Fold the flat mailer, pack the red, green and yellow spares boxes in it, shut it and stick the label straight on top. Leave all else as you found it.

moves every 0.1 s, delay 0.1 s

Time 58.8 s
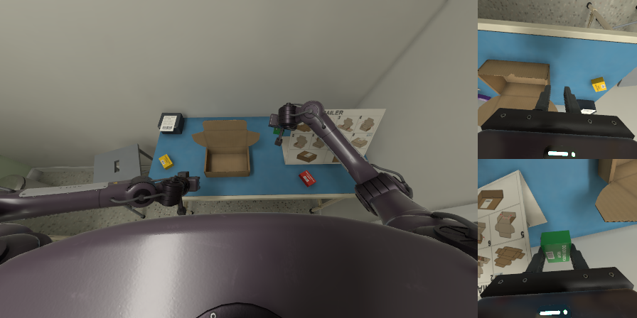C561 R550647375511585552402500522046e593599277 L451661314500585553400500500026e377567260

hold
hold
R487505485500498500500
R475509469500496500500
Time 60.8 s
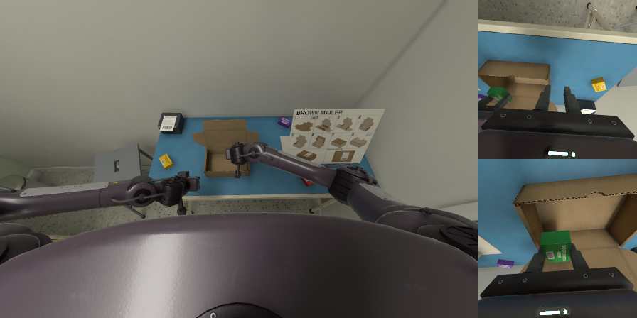C561 R501672352499585553400501497046e578602284 L451661314500585553400500500026e378567260

hold
R501500499
R502500500
R502500500
hold
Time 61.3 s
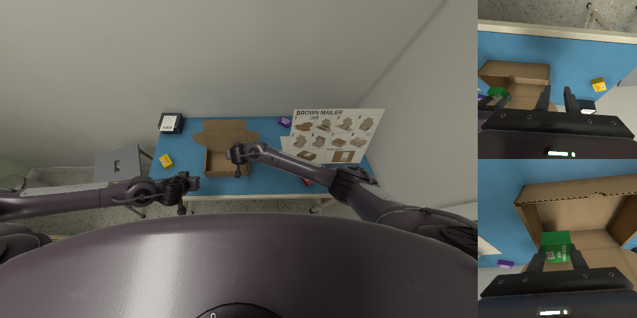C561 R502673353499585553400500497046e578602284 L451661314500585553400500500026e378567260

hold
R501517499
R501535500
R501540501e486500506
R501536501e485501505
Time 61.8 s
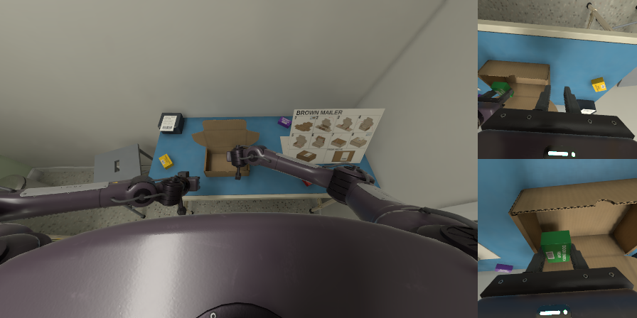C561 R502683353499585553400501498046e575602285 L451661314500585553400500500026e378567261

R501526500
R501516498500500501510
R501507498500500501508
hold
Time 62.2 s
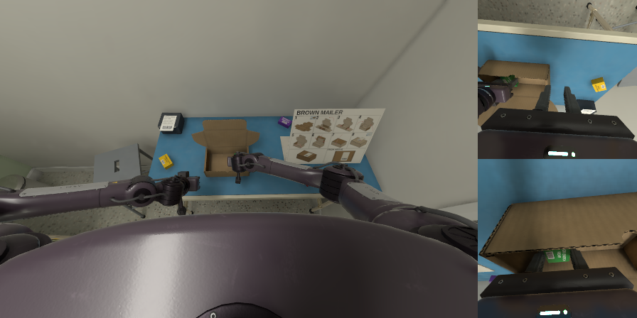C561 R502693353499585553400500497046e571603285 L451661314500585553400500500026e378567260

R501499499
hold
hold
hold
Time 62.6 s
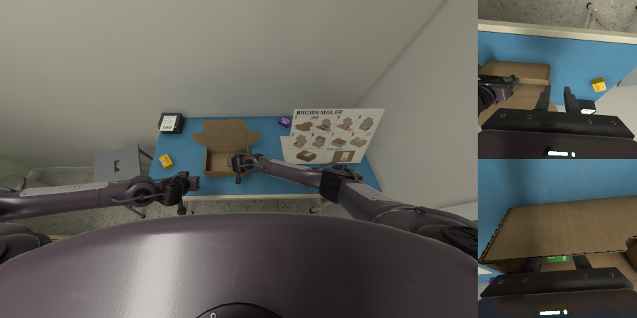C561 R502693353498585553400500497054e571603285 L451661314500585553400500500026e378567260

hold
R501486494 L487503508498507501500
R500471488 L474506518495514503519
R501461487501499499500 L467506521494516503500
R503456489501498499500e519495497 L467505520494516503539
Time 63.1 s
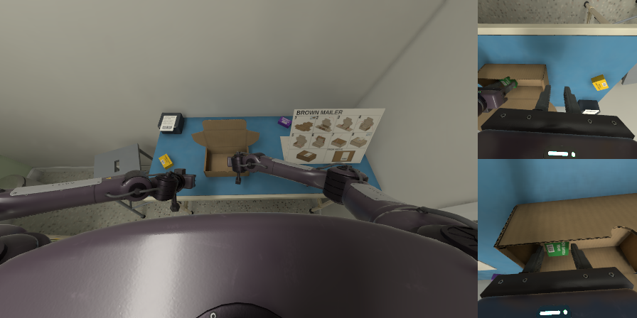C561 R502685350498585553400500497054e577602284 L443663319505587549401498513026e375563257

R511455492500497499500e522495495 L467503521494516503500
R521457495500496499503e525496490 L468502521494517503540
R534467496499495499500e530495486 L468502521495517503538
R543476496499495499506e534492485 L468502520495516503540
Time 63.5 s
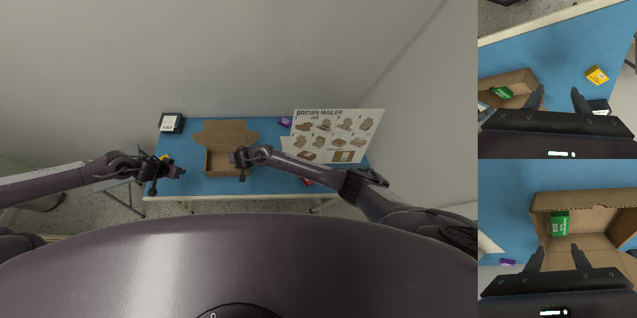C561 R508666347496585553400501492054e590600279 L429665329512591539408496538069e375559257

R548486495499495499500e536488484 L468503520494516503500
R550493494499495498504e536483484 L467503520494516503500
R550499492498495498500e535480484 L467505521494516504500
R550502491497494499505 L468507520494516504500
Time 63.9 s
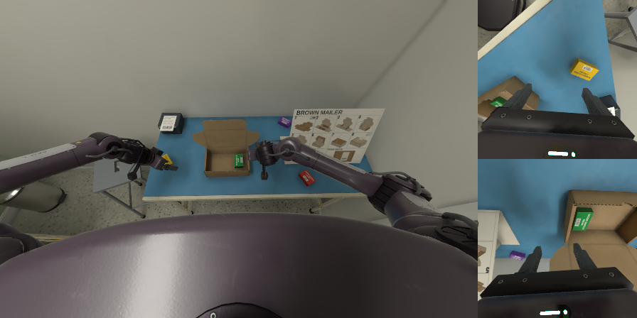C561 R528661345494586551401503484064e606592272 L413667338517595527420497560101e377559264

R550505490496494498500 L470510520495516503500
R550506488496494498504 L472513520495515503500
R549507487495494498500 L479520516496512503500
R549508486495494498500 L487522513498508502500
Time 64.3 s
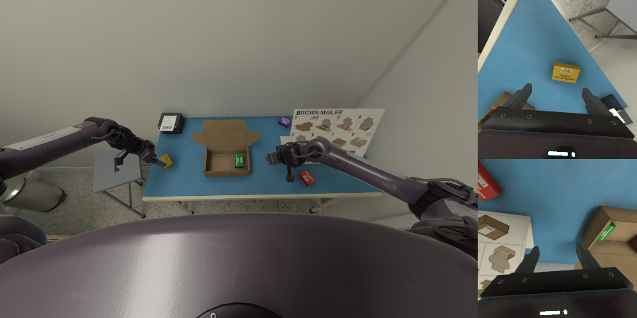C561 R550663340492589546403505474073e618582263 L401672347518597515437500577101e384563276

R548509484494494498500 L494515505
R547509483493494498500 L499504501500501501500
R547511481492494498500
R546512481491493498503
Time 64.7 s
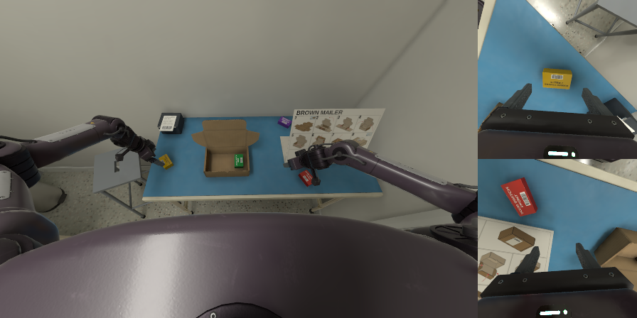C561 R570668334491593536406504465073e625572256 L398678350517598512441500581101e387565280

R544513481490493498500
R540514482490494499500 L500500499
R533517485493496499500
R524518488496497499500
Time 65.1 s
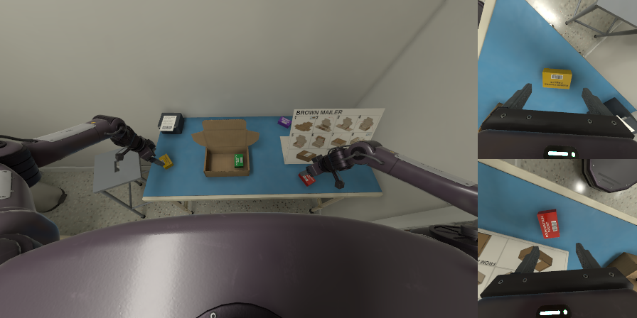C561 R589674326490597521410501456076e627569253 L398678350517598512441500581101e387565280

R513511493e499500504
R503503497e499499505
Re499501503
hold
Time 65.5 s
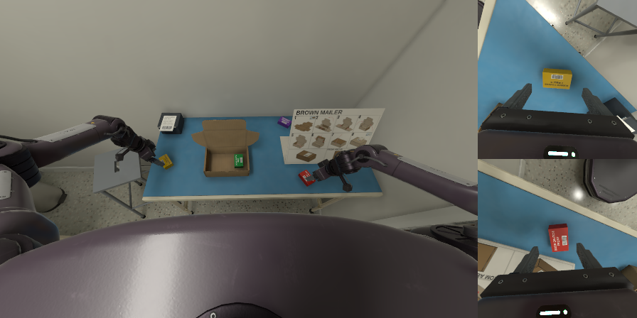C561 R593678324490598519411500454076e627568254 L398678350517598512441500581101e387565280

R500499499
hold
R500499499499500500500
hold
hold
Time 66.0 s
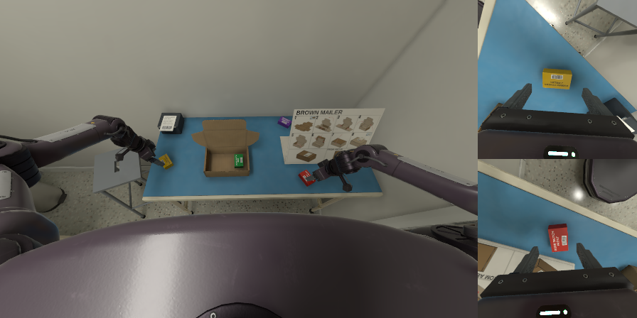C561 R593678324490598518411500454076e627568254 L398678350517598512441500581101e387565280

R500500499
hold
hold
R499500499
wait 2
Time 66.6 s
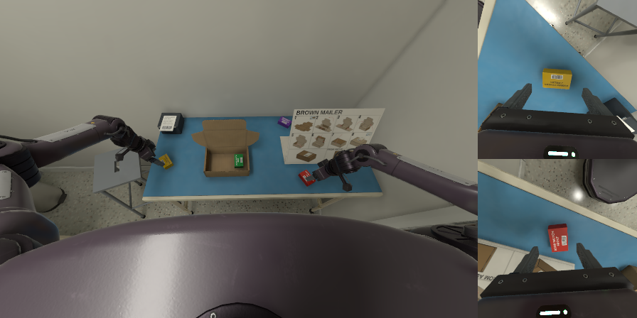C561 R593678324490598518411500454076e627569254 L398678350517598512441500581101e387565280

hold
R498510501 L502510500
R496522504501499500497 L504522502500499500500
R496527505500498500500 L506527502e519516514
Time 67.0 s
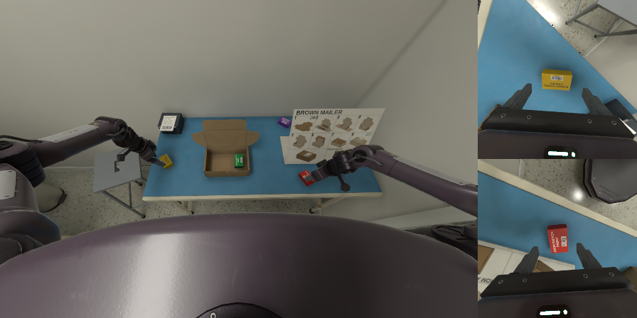C561 R592683325490598518412500453076e625572256 L399683351517598512440500580101e390569282

R496526505 L506526503
R496524505 L505524502
R497522502 L504522501
R499513500 L502512500
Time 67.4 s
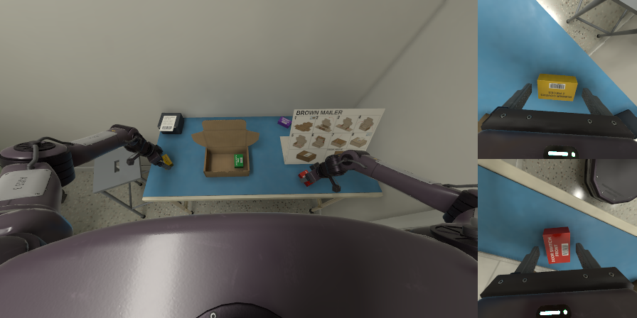C561 R591694327490598518412500452073e621580259 L401694352517598512440500580101e398576286

hold
hold
R500499499501500500460 L500499499500500500460
R500499500501500500460 L500499499500500500460
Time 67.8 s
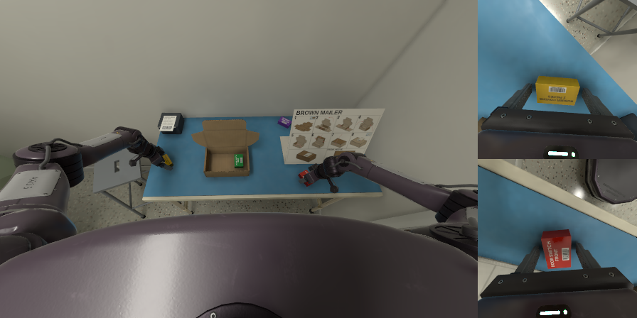C561 R591695327490598518412500452073e620580260 L401695352517598512440500580101e399577286

R500499500500500500460 L500499499500500500460
hold
L500499498500500500460
R500499499500500500460 L501499498500500500460
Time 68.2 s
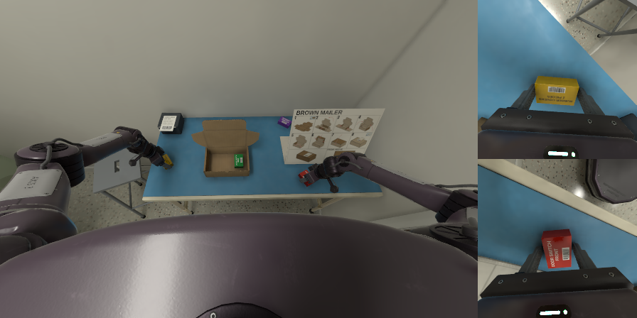C561 R591695327490598518412500452049e620580260 L401695352517598512440500580073e399577286

R500499499500500500460 L500499498500500500490
R500499499500500500490 L500499499500500500490
R500499499500500500490 L500499499501500500490
R500499499500500500490 L501499499501500500490
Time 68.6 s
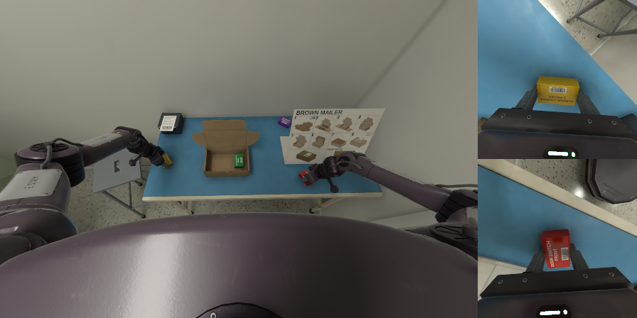C561 R591695327490598518412500452046e620580260 L401695352517598513440500580071e399577286

hold
hold
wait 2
R498484498 L502484498
R495469498 L506468497500499500500
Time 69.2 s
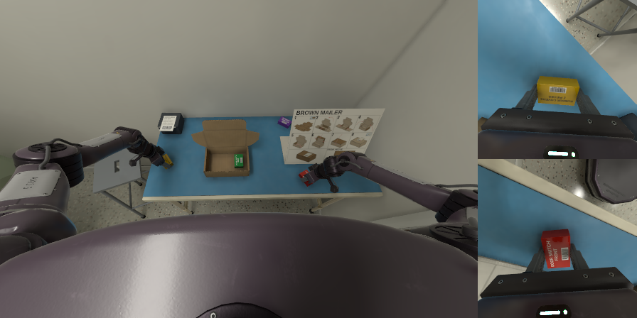C561 R591695327490598518412500452046e621579259 L401695352517598512440500580071e397575285

R485462500501501500500 L515460497500495500500
R473463502500503500500 L525461497500490500500
R463471506500505500500 L534465500499486500500e491485495
R455480511500506500500 L539471501499483499500e498491503
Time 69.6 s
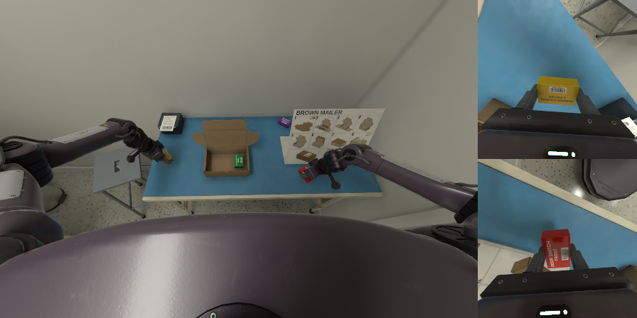C561 R582679329491598519411500455046e623575260 L409678351515598515432499573071e388566281

R451489512499507500500 L543477502500482499500e502495505
R450493513500507500500 L545481502500482500500
R449497512500506500500 L547484502500482500500
R449498511500506500500 L547486501500482500500
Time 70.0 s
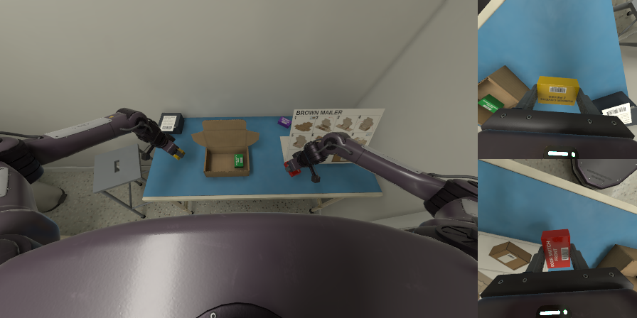C561 R561675334493598519406500465046e613585269 L429668352511598518414500552071e390565283

R449497511500506500500 L548490501500482500500
R450496511500506500500e463516528 L549493501500482500500
R450492512500507500500e461512529 L549495501500483500500
R454490510500506500500 L549498502500483500500
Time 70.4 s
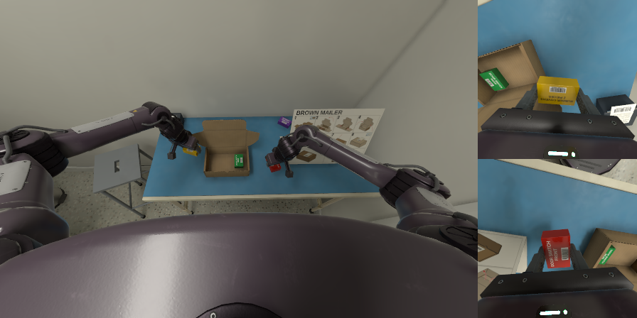C561 R538674339494598520404500474046e598592280 L450665353505598520404500527071e400569290

R472493505500503500500 L548505502500482499500e538512522
R491497501 L544511501500483500500
L535517500500488500500
L524522499501493500500
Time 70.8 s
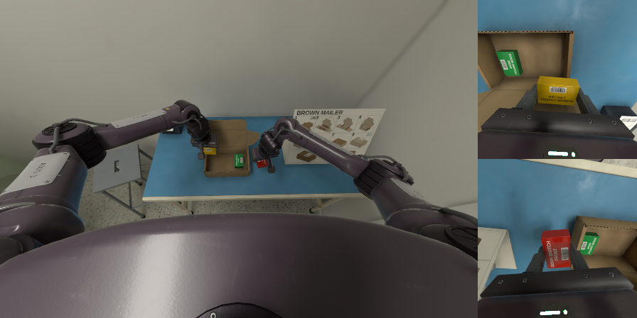C561 R528671342495598520402500478046e592593284 L470668354500598520400500502071e416575297

L510515499501497500500
L501504499
hold
L499499499
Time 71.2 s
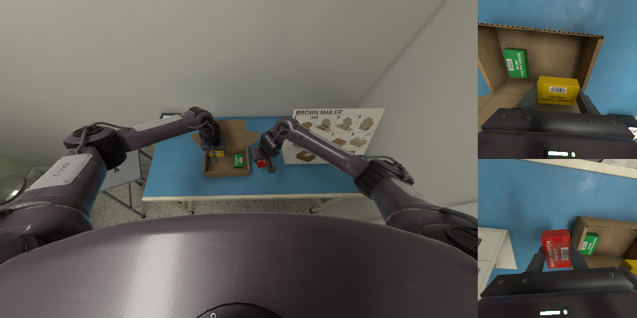C561 R528671342495598520402500478046e592593284 L473673355499598521400500497071e418577298

hold
hold
L501499499
hold
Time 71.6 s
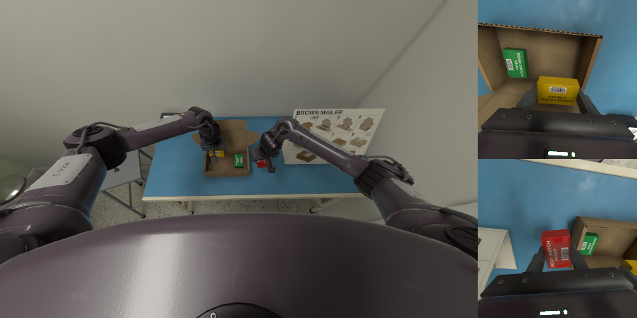C561 R528671342495598520402500478046e592593284 L474673355499598521400500498071e418577298

L500499500
hold
hold
hold
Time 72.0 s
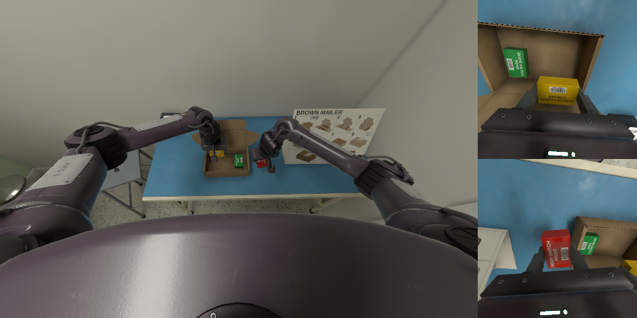C561 R528671342495598520402500478046e592593284 L474673355499598521400500498071e419577298

L499517502
L499535505
R500499499 L500540503
L500536502e522513499
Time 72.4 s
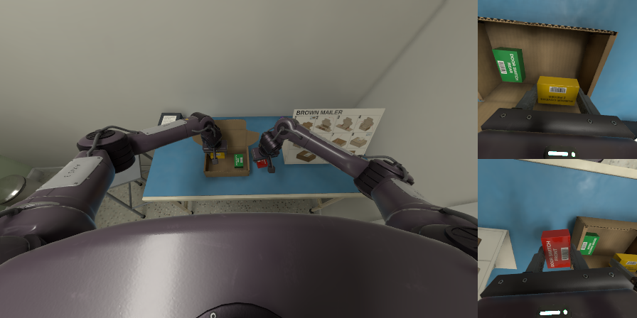C561 R528671342495598520402500478046e592593284 L474685357499598520400500498071e425582297

L499527500
L499516499501500500510
L500506498500500500507
hold
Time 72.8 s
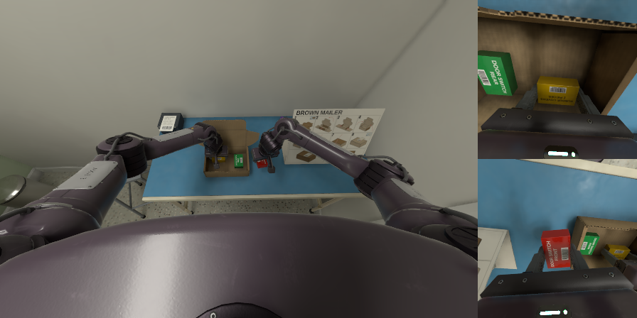C561 R528671342495598520402500478046e592593284 L474694357499598521400500498071e429585297

L500499499
hold
hold
hold
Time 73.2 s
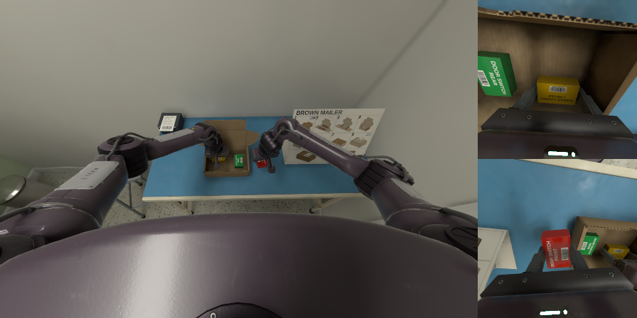C561 R528671342495598520402500478046e592593284 L474694357499598520400500498078e429586297

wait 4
L498499498
hold
hold
hold
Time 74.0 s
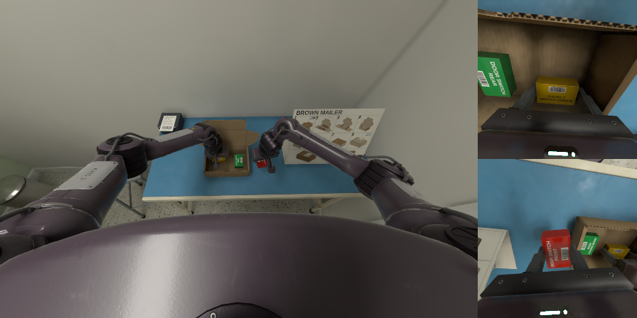C561 R528671342495598520402500478046e592593284 L473694357499598521400500498078e429586297

R485506502502505500500 L502484496
R470512505503510500500 L504468492
R461506507502510499500 L503458487499500499500
R459496510500509500500 L498457481496500499500e480483503
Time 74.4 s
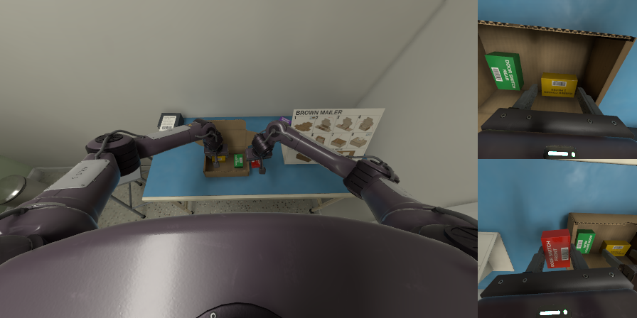C561 R517674344498597522401500489046e582597286 L475683354500598520400500498078e422582297

R461490513499508500500 L482465476493499500500e477483500
R467489514499506500500 L465475474491498500500
R476497512499503500500 L454484477492498500500
R484506509 L451488481
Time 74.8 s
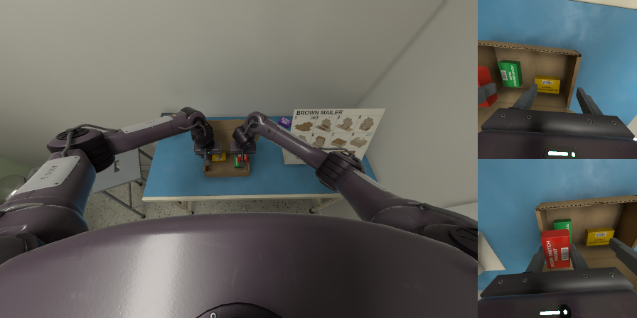C561 R504672350500598521400500498046e566596292 L462671344500600510400500496078e408575293

R493506504 L457489488505501501500
R499501501 L468488495512503501500
L483491497509502500500
hold
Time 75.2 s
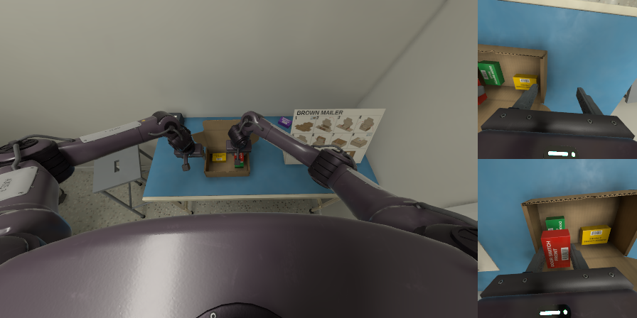C561 R502673352500598521400500497046e564595293 L448667341500598520400500498078e394572284

L501499500
hold
R500499499
hold
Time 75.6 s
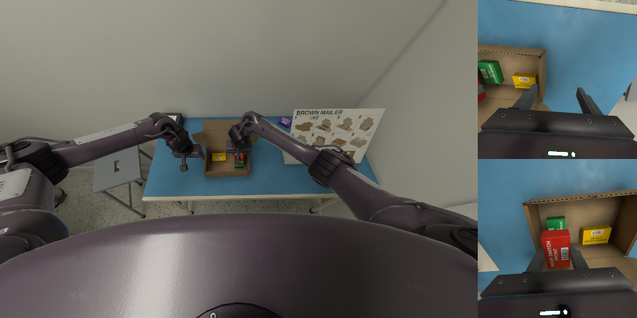C561 R501674352500598521400500497046e564595293 L448667341500598520400500498078e393571283

R500498497
R500498497
R501498498 L502499499
hold
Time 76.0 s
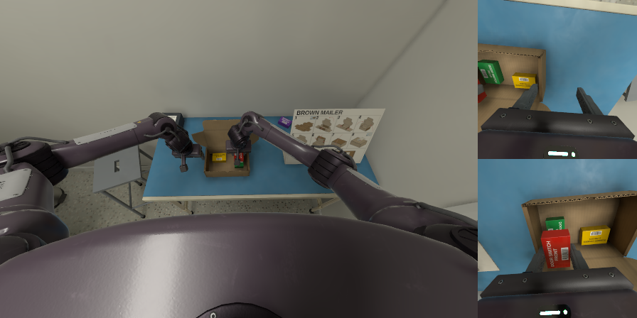C561 R501673351500598521400500497046e564596293 L448667342500598520400500498078e394572283

hold
hold
R501510500
R501521501
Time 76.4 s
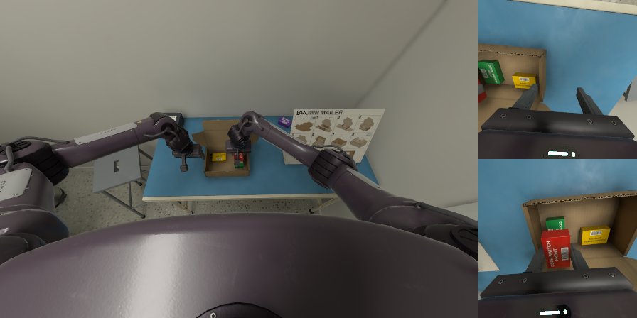C561 R501675352500598521400500498046e564596293 L448667342500598520400500498078e394572283

R501524501
R501521500
R501518499
R501513498500500500510
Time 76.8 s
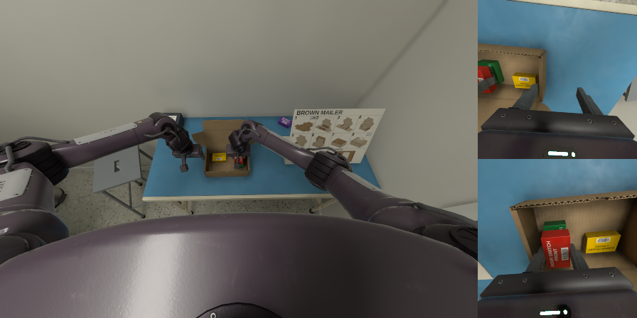C561 R501685352500598521400500498046e561597292 L448667341500598520400500498078e394572283

R501507498500500500507
hold
hold
hold
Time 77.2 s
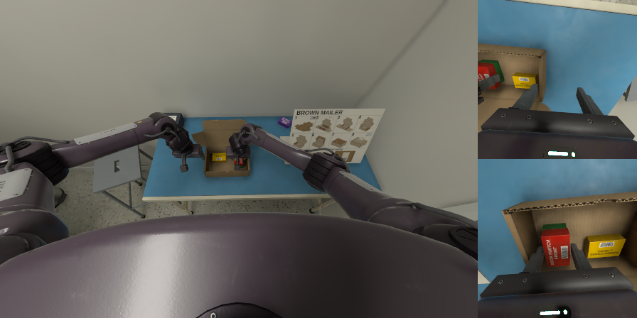C561 R501687352500598520400501497053e561597292 L448667342500598520400500498078e394572283

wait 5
R502499500
R503500500
R502499499
hold
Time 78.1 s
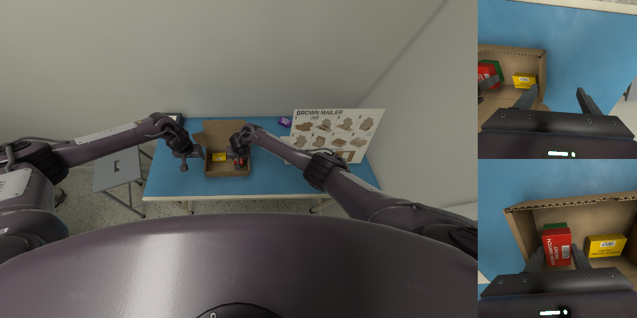C561 R502687352500598520400501497053e561597292 L448667342500598520400500498078e394572283

hold
R501484496e505496503 L505492501504507500500
R501469494501499501500e511494504 L510486503507514500500
R501465495502495502500e514495503 L513483503508516499500
R501469496502491503500 L513483503508516499488
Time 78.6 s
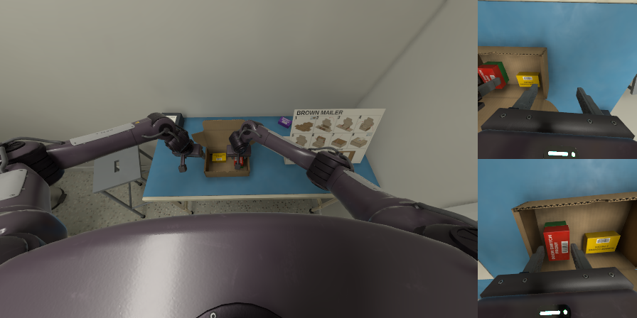C561 R502679351499598521400500496053e566596292 L451663343504596527401500511078e391569281

R501476498503488504500 L512484503508516499500
R500482499504485505497 L512484503508516499476e493490496
R499486498504483505500 L513484503508517499500
R499485498504483505500 L513483504508516499471
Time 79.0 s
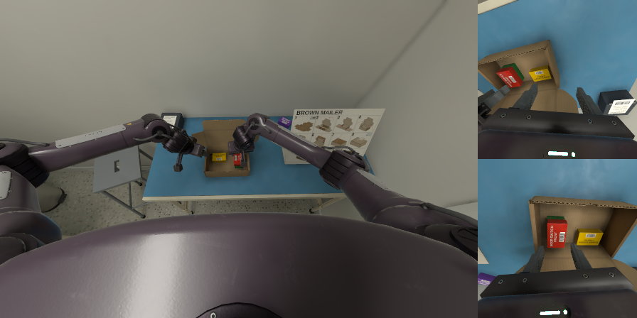C561 R501669350488596525403494476053e575594292 L456656345513592536406499535064e387566279

R499484498504483505497 L513483503508516499500
R499484498504484506494 L512483503509516499487
R500484498504484506500 L513484502509516499500
R500483498505484505496 L513484502508516499488
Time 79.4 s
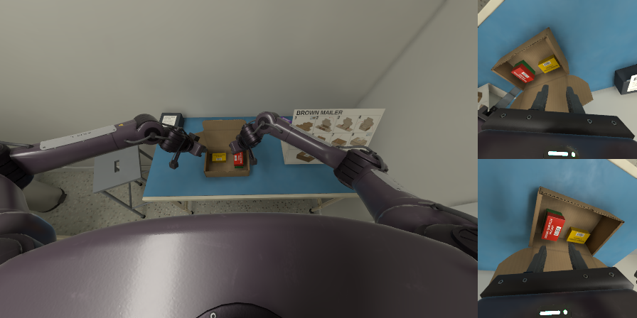C561 R501663350474593526413489452044e584592291 L461649346524587543418494557029e384563276

R500482499505483505500 L512484503508516499500
R501482499504483506497 L513483503508516499490
R501481499504484506500 L513483502508516499500
R501480499505484506496 L512483502508516499495
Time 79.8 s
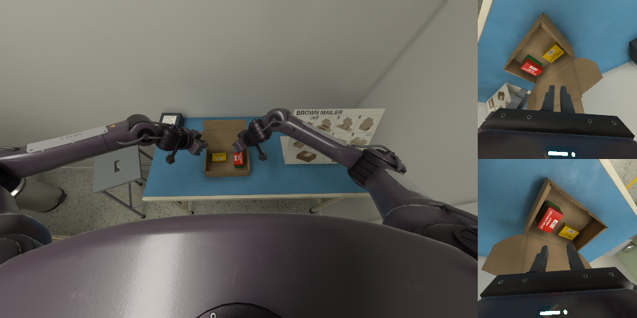C561 R500655350460589524429487431037e590589290 L466642348536581546434487574005e382562273

R501479500505484506500 L512484501508516499500
R502479500505484505500 L513483501508516499500
R502479501505484505500e508487504 L513484501508516499500
R503478503504484505500 L513483502508516499500
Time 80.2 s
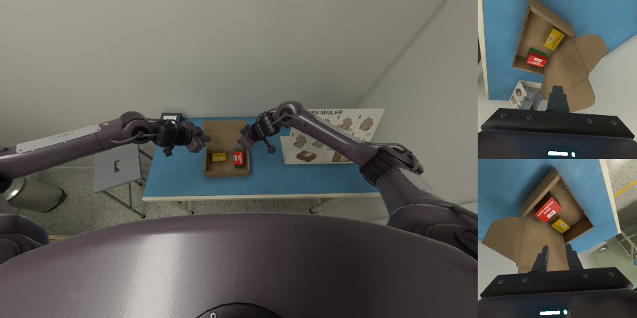C561 R501646350448583519450488414033e595584290 L471635349548575545454478586000e381560272

R503477504504483505500 L512484501508517499500
R504476506505483506500 L512484501508516499500e502495505
R504475510505484506500 L512484501507516499500e502494506
R503474514505484505500 L512483501508516499500e503494507
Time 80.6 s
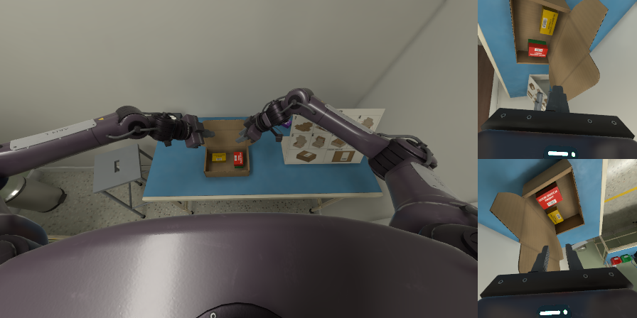C561 R502636353437577510474492404033e597579292 L477628350560569540476468592000e382558273

R501474520505484505500 L512484500508516499500e503497506
R500477524504484505500 L511485500507515499500e504498507
R494484525503488504500 L507490500504509499500
R489491523503492502500
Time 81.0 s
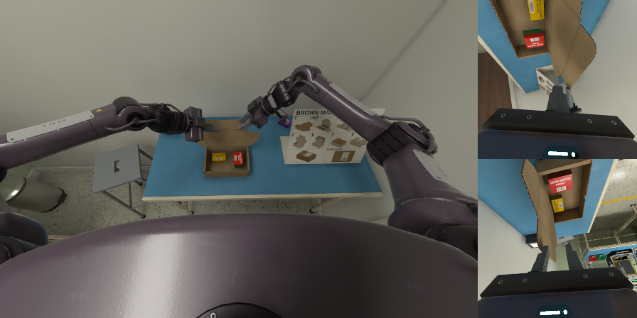C561 R502626363430572499498497400033e588571301 L481622351569564533496458591000e382556275

R492496513502496501500 L500499498
L500499498500500500500
L501499497
hold
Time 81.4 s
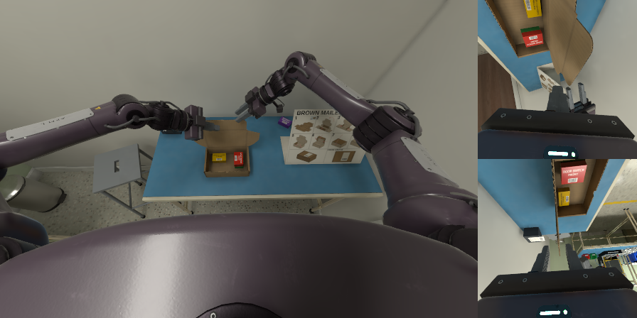C561 R499625368429571497503499400033e584569303 L482622350570564532497458591000e383556275

hold
hold
R499501499 L500500500
L501501500
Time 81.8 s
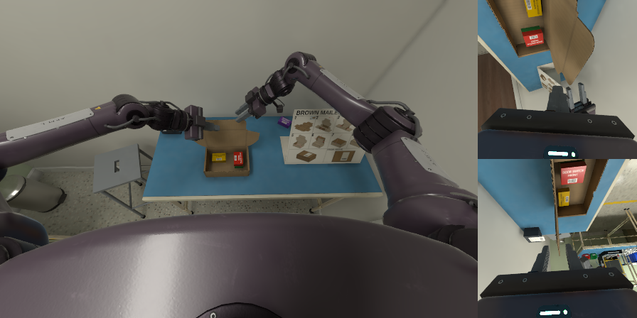C561 R499625368429571497503499400033e583569304 L481622350570564532497458591000e382556275

hold
hold
L500499499
hold
R497504499499500500500
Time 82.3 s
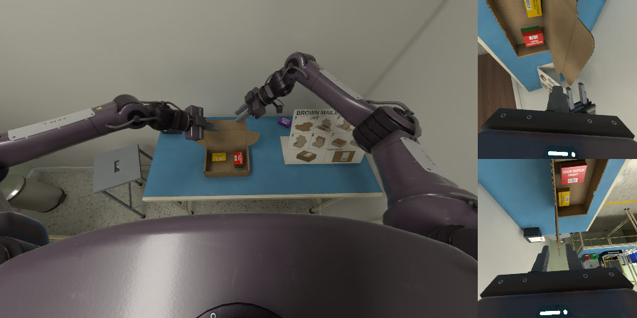C561 R499625368429571497503499400033e583569304 L482622351570564532497458591000e382556275

R489511498498500500500
R483516498498501500500
R482518498498501500500
R487513497498501500500
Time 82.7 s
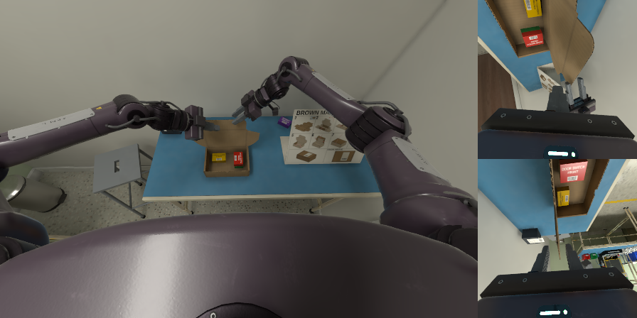C561 R494631368429571496502496400033e577571305 L481622351570564532497458591000e383556275

R494505497
R500501498500500500500
R502499498
R502498498500500500467
